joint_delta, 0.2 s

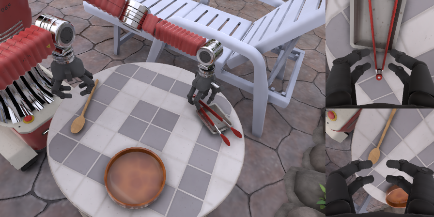R joints 118 12 -90 112 85 -91 44, 482 42 518, 0 0 -100, 56 83 0, 25, tips 18 -21 131, 18 20 131, -18 20 131, -18 -20 131. L joints 95 27 -41 40 50 -84 73, 811 392 404, 12 -4 -99, -32 -95 0, 41, tips 18 29 146, 18 -28 146, -18 -28 147, -18 28 146. Torso joints 21. Camera 985 -224 1092, -31 55 -78, 81 58 8

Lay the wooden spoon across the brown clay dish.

R466455474486459514624501t500500500i500500500m500500500r500500500 L498534492579522456535498t500499500i500501501m500500500r500499501
